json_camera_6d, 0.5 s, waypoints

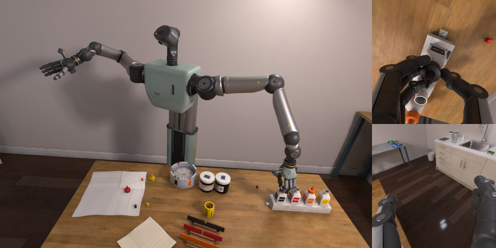R -757 -277 1239, -63 61 -47, -76 -37 53, 126, tips 0 -75 145, 23 74 147, 0 74 147, -23 74 147. L 531 346 1215, -2 90 44, -25 -43 87, 29, tips 0 18 143, 23 -15 144, 0 -28 147, -23 -14 144. Base. Camera 1007, 5 -87 -49
{"right": {"position": [-0.757, -0.277, 1.239], "rotation": [-0.151, -0.696, -0.702, -0.758, -0.374, 0.534], "gripper": 0.126, "thumb": [0.000, -0.075, 0.145], "index": [0.023, 0.074, 0.147], "middle": [0.000, 0.074, 0.147], "ring": [-0.023, 0.074, 0.147]}, "left": {"position": [0.531, 0.346, 1.215], "rotation": [-0.969, 0.089, -0.231, -0.247, -0.429, 0.869], "gripper": 0.029, "thumb": [0.000, 0.018, 0.143], "index": [0.023, -0.015, 0.144], "middle": [0.000, -0.028, 0.147], "ring": [-0.023, -0.014, 0.144]}, "base": [0.000, 0.000, 0.000]}

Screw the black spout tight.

{"right": {"position": [-0.757, -0.277, 1.239], "rotation": [-0.154, -0.695, -0.702, -0.759, -0.372, 0.535], "gripper": 0.126, "thumb": [0.000, -0.075, 0.145], "index": [0.023, 0.074, 0.147], "middle": [0.000, 0.074, 0.147], "ring": [-0.023, 0.074, 0.147]}, "left": {"position": [0.531, 0.347, 1.216], "rotation": [-0.992, -0.090, 0.088, 0.118, -0.425, 0.897], "gripper": 0.014, "thumb": [0.000, 0.004, 0.138], "index": [0.023, -0.012, 0.143], "middle": [0.000, -0.006, 0.141], "ring": [-0.023, -0.011, 0.143]}, "base": [0.000, 0.000, 0.000]}
